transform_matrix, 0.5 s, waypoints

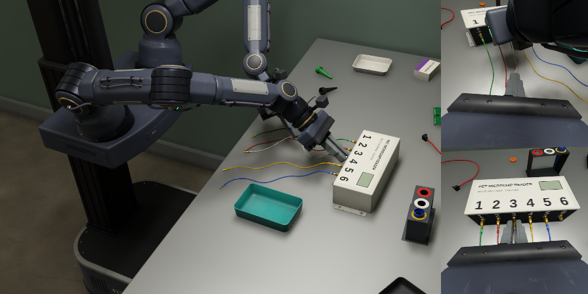R 730 -4 45, 77 -2 -64, 2 -100 6, 7. L 578 38 44, 71 -40 -58, -49 -87 1, 0. Camera 1182 -1253 1179, -43 65 -63, 87 48 -10
right matrix: 0.636 0.020 0.771 0.730 0.056 -0.998 -0.020 -0.004 0.770 0.055 -0.636 0.045; gripper: 0.007
left matrix: 0.508 -0.486 0.711 0.578 -0.276 -0.874 -0.400 0.038 0.816 0.007 -0.578 0.044; gripper: 0.000

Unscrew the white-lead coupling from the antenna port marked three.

right matrix: 0.640 0.020 0.768 0.729 0.051 -0.999 -0.016 -0.004 0.767 0.049 -0.640 0.044; gripper: 0.022
left matrix: 0.508 -0.486 0.711 0.577 -0.276 -0.874 -0.400 0.038 0.816 0.007 -0.578 0.043
